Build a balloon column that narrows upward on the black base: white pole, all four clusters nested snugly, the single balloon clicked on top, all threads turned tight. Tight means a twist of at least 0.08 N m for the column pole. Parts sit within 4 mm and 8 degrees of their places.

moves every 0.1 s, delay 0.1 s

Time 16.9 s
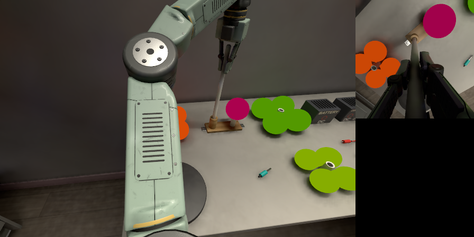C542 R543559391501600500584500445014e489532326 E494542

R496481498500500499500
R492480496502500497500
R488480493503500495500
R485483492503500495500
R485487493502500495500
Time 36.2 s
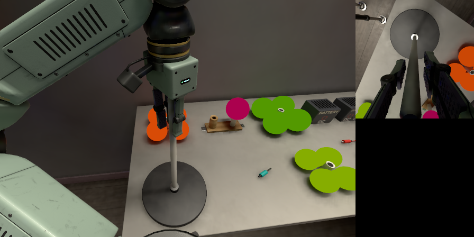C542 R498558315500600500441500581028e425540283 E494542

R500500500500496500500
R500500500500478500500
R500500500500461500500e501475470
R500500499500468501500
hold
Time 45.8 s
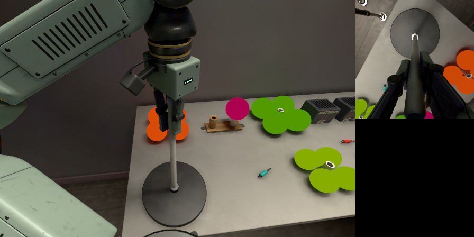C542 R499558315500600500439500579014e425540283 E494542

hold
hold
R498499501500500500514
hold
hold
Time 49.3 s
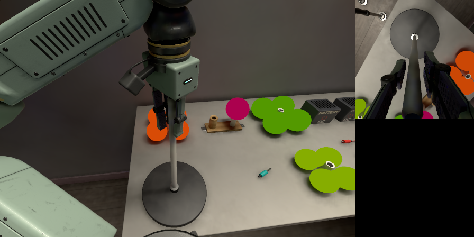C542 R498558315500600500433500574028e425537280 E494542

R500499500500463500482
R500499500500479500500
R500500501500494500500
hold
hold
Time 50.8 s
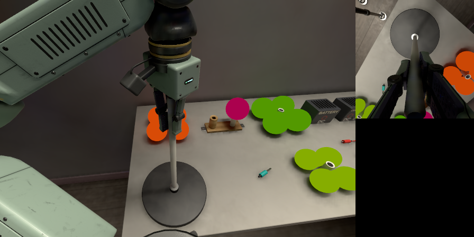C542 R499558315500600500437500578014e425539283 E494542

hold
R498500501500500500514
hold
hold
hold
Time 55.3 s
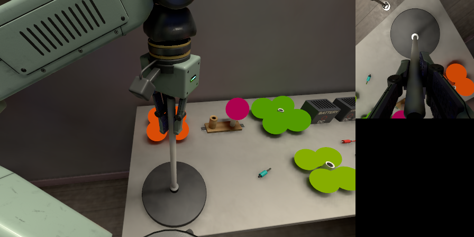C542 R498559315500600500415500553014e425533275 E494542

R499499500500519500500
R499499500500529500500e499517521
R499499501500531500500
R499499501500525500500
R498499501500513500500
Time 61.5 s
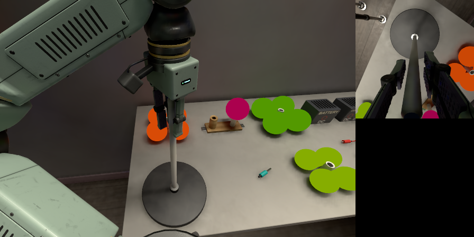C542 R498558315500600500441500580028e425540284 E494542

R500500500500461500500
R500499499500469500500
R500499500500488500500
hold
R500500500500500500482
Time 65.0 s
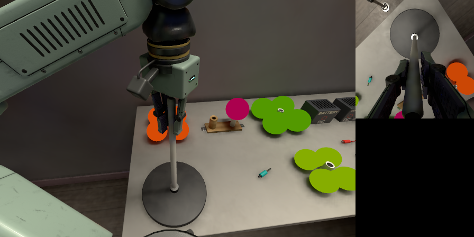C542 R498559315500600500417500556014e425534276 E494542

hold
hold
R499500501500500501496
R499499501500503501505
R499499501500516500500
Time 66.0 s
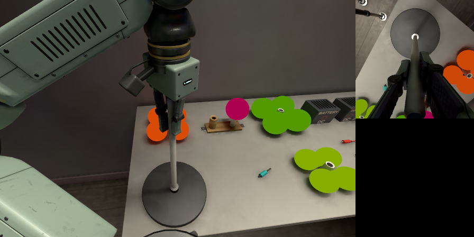C542 R498559315501600500435500576014e425539282 E494542

R499499501500501501514
hold
hold
hold
hold
hold
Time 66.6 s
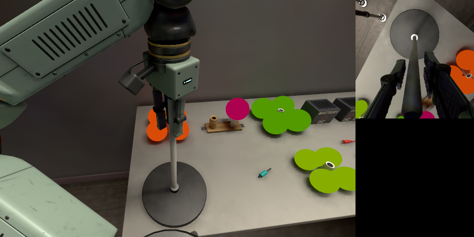C542 R498558315500600500436500577028e425538282 E494542

R500501500500488500500
R500500500500466500500e501479473
R500500500500463500482
R500499500500478500500
hold
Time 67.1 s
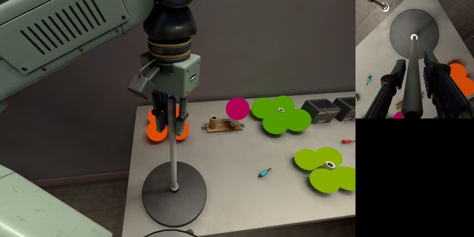C542 R498558315500600500413500550027e426532274 E494542

hold
hold
hold
R499500501501500500495
hold
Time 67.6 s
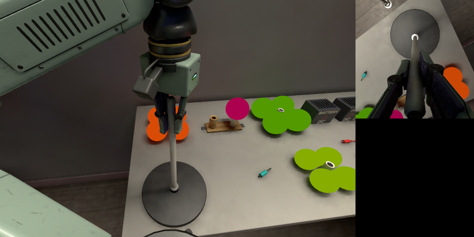C542 R498558315500600499411500545014e426531273 E494542

R499500501500507500500
R499500501500519500500e498511513
R499500501500529500500
R499500500500532500500e498520523
R499500501500525500500
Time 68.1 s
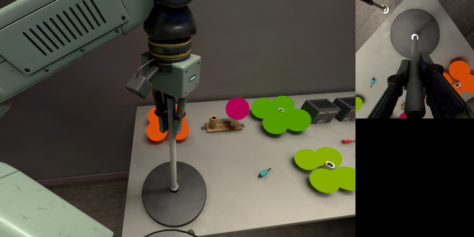C542 R498558315500600500427500568014e425537281 E494542

R499500501500513500500
hold
hold
R499500501501501500514
hold
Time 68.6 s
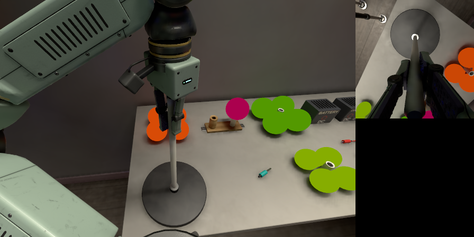C542 R498558315500600500439500579014e425539283 E494542

hold
hold
R500500500500497500500
R500500500500478500500e500485482
R500500500500461500500
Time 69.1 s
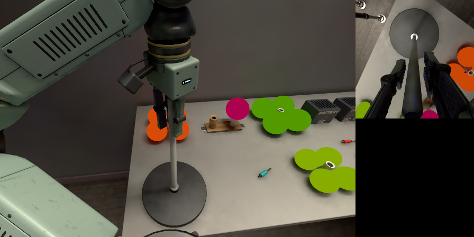C542 R498558315500600500438500579028e425539283 E494542

R500500499500469500500
R500500500500488500500
hold
R500500500500500500482
hold
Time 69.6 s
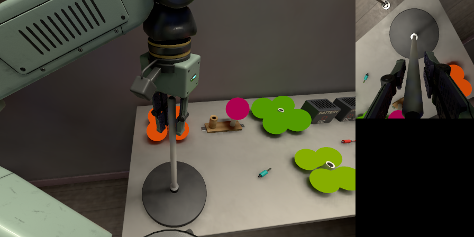C542 R498558315500600500413500550028e426532275 E494542

hold
hold
hold
hold
hold
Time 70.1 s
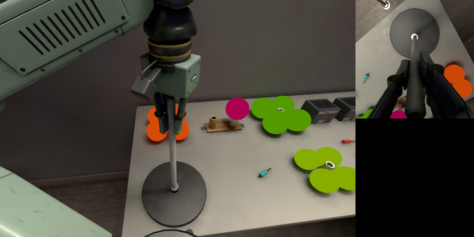C542 R498558315500600500413500550014e425532275 E494542

R499499501500500500495
R499499501500502500500e500499499
R499499500500512500500e499506507
R499499500500524500500
R499499501500531500500e499519523
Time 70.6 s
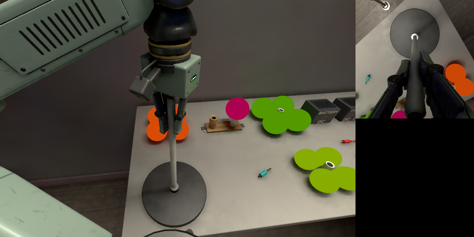C542 R498558315500600500420500560014e425535278 E494542

R499499501500529500500
R499499501500518500500
R499499501500507500500
R498499501500502500500
hold
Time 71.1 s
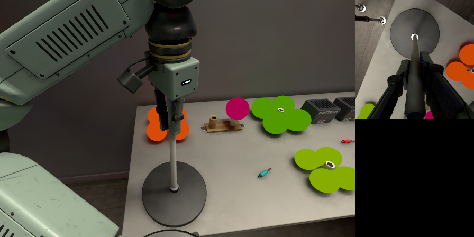C542 R499558315500600500444500583014e425540284 E494542

hold
R499499501500500500514
hold
hold
hold
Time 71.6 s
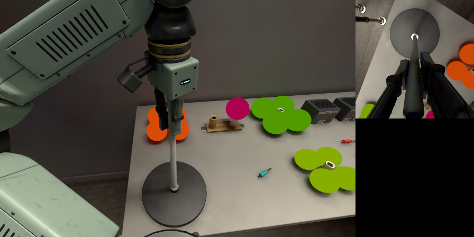C542 R498558315500600500444500583019e425541284 E494542

hold
hold
R500500500500496500500
R500500500500477500500e499484481
R500500499500461500500
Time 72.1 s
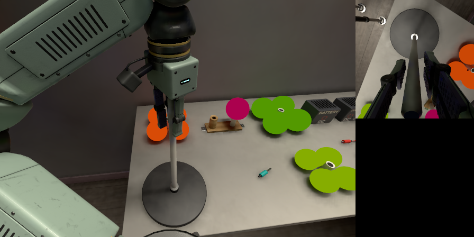C542 R498558315500600500440500580028e425538281 E494542

R500500499500469500500
R500500500500487500500
hold
R500500500500500500482
hold
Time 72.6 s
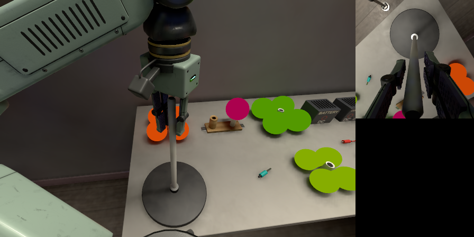C542 R498558315500600500416500554028e425533276 E494542

hold
hold
hold
hold
hold
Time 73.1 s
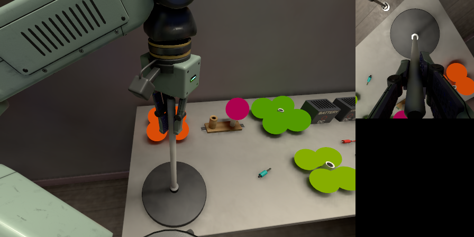C542 R498558315500600500416500554014e425533276 E494542

R499500501500500500495
R499500501500503500500
R499500500500516500500e499508509
R499500500500527500500
R499500501500522500500
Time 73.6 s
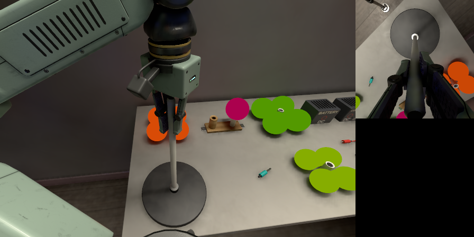C542 R498558315500600500424500565014e425537280 E494542

R499500501500510500500
hold
hold
R499500501500500500514
hold
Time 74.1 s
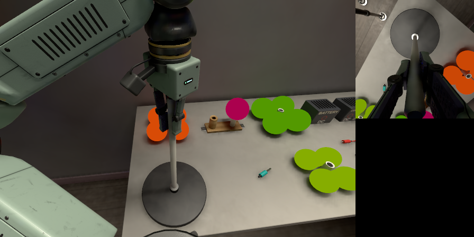C542 R498558315500600500434500576014e425538282 E494542

hold
hold
hold
hold
R500500500500488500500
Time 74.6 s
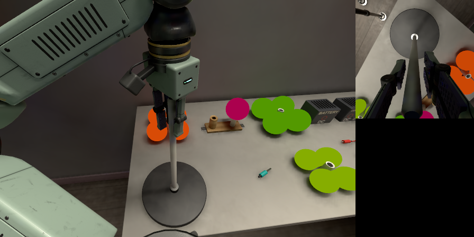C542 R498558315500600500434500576028e425538282 E494542

R500500500500467500500e502477472
R500500499500463500482
R500499499500479500500
R500500500500493500500
hold
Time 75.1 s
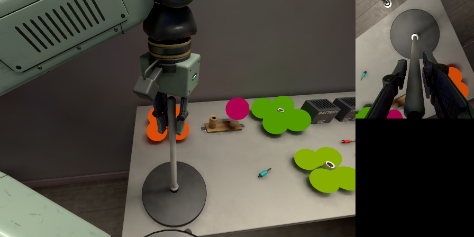C542 R498558315500600500410500544017e426531273 E494542

hold
R499500501
hold
R499500501500500500495
R499500500500507500500
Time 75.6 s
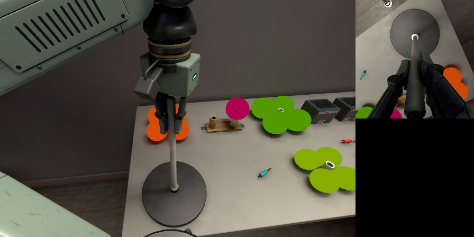C542 R498558315500600500410500544014e426531273 E494542

R499500500500519500500
R499500501500528500500e497517520
R499500501500532500500
R499500501501526500500
hold
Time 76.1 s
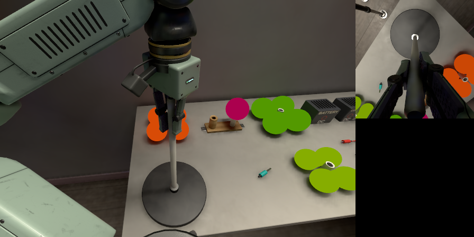C542 R498558315500600500433500575014e425537280 E494542

R499500501500504500500
hold
hold
R499500501500500500514
hold
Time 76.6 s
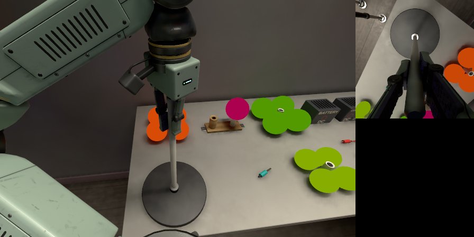C542 R498558315500600500439500579014e425539283 E494542

hold
hold
hold
hold
R500500500500488500500e500490488
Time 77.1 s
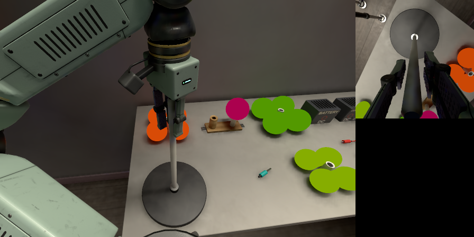C542 R498558315500600500438500579028e425539283 E494542

R500499500500467500500
R499499499500462500482
R500500500500479500500
R500501500500494500500
hold
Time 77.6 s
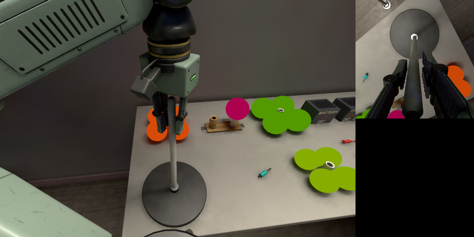C542 R498558315500600500412500548019e426532274 E494542

hold
hold
hold
R499499500500500500495
R499499500500507500500e500502502
R499499500500519500500
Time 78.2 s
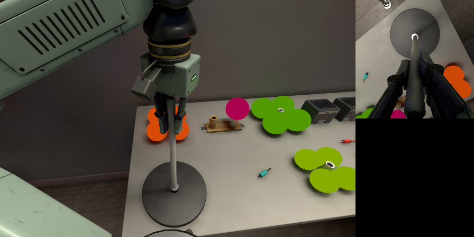C542 R498558315500600500413500548014e425532274 E494542

R499499500500529500500
R499499501500532500500e499518523
R499499501500525500500
R499499500500513500500
hold
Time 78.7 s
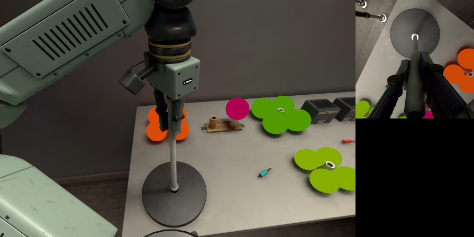C542 R498559315500600500440500580014e425539283 E494542

hold
R498499501500500500514
hold
hold
R500500500
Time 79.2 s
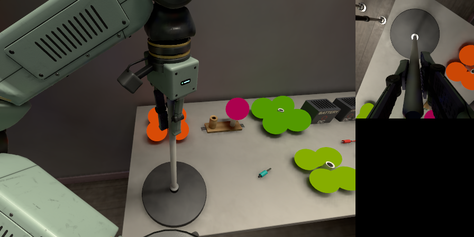C542 R498558315500600500443500582020e425540284 E494542

R501500500500496500500
R500500500500478500500
R500500500500461500500e501475470
R500500499500469500500
hold
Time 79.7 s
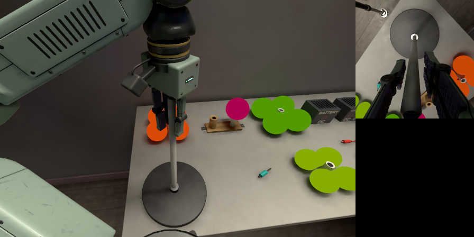C542 R498558315500600500418500557028e425533275 E494542

R500500500500498500500
R500500501500500500482
R500500500
hold
hold
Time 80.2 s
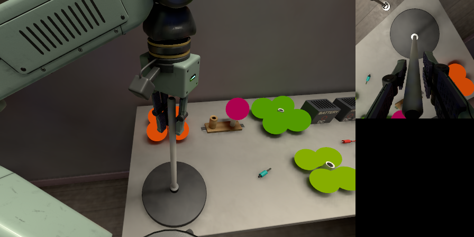C542 R498558315500600500415500553018e425533275 E494542

hold
hold
R499500500500502500495
R499500500500513500500
R499500501500524500500e499515518
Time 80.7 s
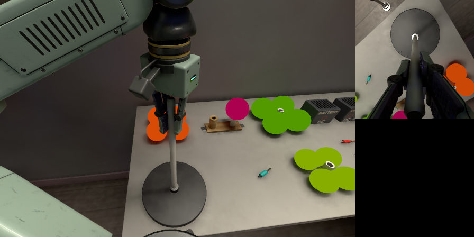C542 R498559315500600500417500555014e425534277 E494542

R499500501500530500500
R499500500500529500500
R499500501500520500500e500512514
hold
hold
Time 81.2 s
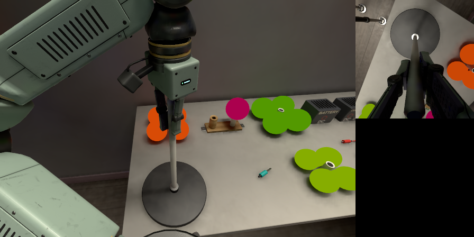C542 R499558315500600500446500584014e425541285 E494542

hold
R498500501500500500514
hold
hold
R500500500
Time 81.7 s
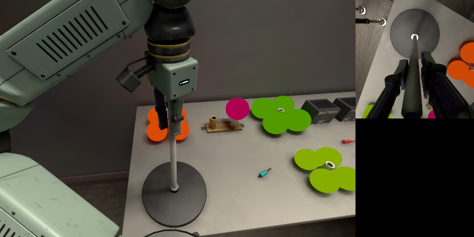C542 R498558315500600500447500585023e425541285 E494542

hold
hold
R500500500500497500500
R500500500500478500500
R500499500500461500500e501474470
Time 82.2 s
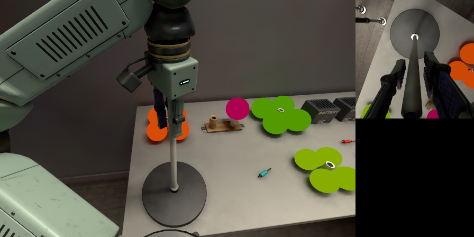C542 R498558315500600500437500577028e425539282 E494542

R500499500500469500500
hold
R500501500500498500500
R500500500500500500482
hold
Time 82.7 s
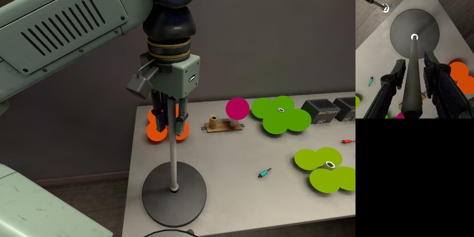C542 R498558315500600500418500557028e425534276 E494542

R500500500
hold
hold
hold
hold
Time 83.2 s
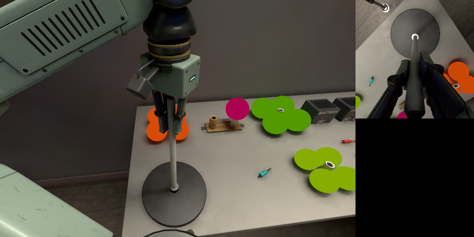C542 R498558315500600500418501557014e425534276 E494542

R499500501500500500495
R499500501500503500500
R499500501501515500500
R499500500501527500500e499517520
R499500501500522500500
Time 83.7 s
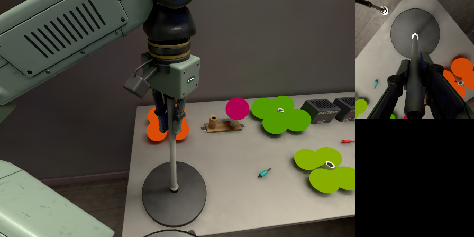C542 R498558315501600500431500572014e425537280 E494542

hold
hold
hold
R499500501500500501514
hold
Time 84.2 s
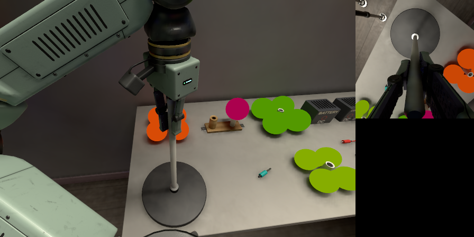C542 R498559315500600500437500578014e425539282 E494542

R499500500500500500500
hold
R500500500
hold
R500500500500488500500
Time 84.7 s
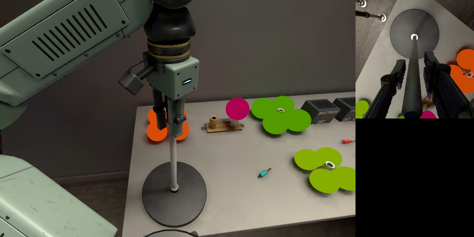C542 R498558315500600500437500578028e425539282 E494542

R500500500500467500500e501478473
R500500500500463500482
R500500500500478500500
R500500500
hold
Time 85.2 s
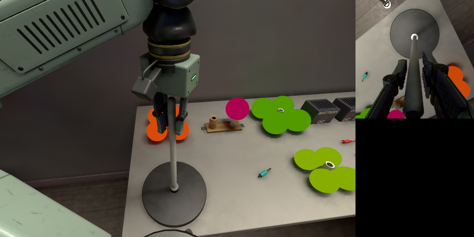C542 R498559315500600500411500546016e426531273 E494542

hold
hold
hold
R499499500500500500495
R499499500500507500500
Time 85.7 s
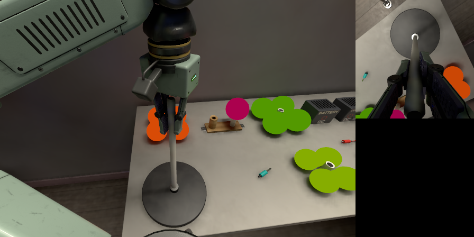C542 R498559315500600500412500547014e425532273 E494542

R499499500500519500500
R499499500500528500500e498516520
R499499500500532500500
R499499500500525500500
R499499501500514500500
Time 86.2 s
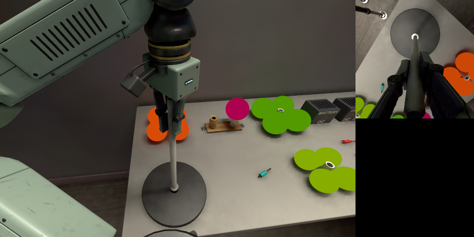C542 R498559315500600500435500576014e425538281 E494542

hold
hold
R498499501500500500514
hold
hold
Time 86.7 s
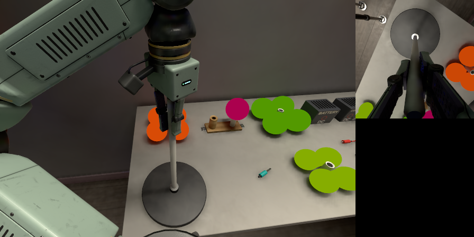C542 R498559315500600500441500581016e425540284 E494542

hold
hold
hold
R500500500500497500500
R500500500500478500500e500484480
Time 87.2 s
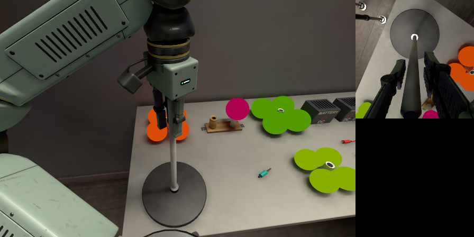C542 R498559315500600500441500581028e425540284 E494542

R500500499500461500500
R500500499500469501500
R500500500500487500500
R500500501500498500500
R500500500500500500482
